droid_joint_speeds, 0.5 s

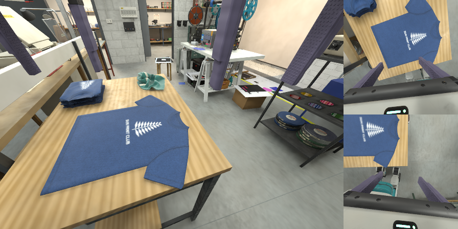R joints 140 39 -89 95 -45 115 -112, 327 -178 1104, 0 0 -100, 0 -100 0, 128. L joints 132 27 -98 66 -59 115 -137, 469 193 1095, 0 0 -100, 0 -100 0, 128. Torso joints 203. Base. Head -8 39. Camera 155 -12 1183, 77 -11 -63, -14 -99 0

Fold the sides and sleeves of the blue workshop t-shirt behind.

[0.00, 0.00, 0.00, 0.00, 0.00, 0.00, 0.00, 0.00, 0.00, 0.00, 0.00, 0.00, 0.00, 0.00, 0.00, 0.00, 0.000, 0.006, 0.000, 0.108, 0.00, 0.00]
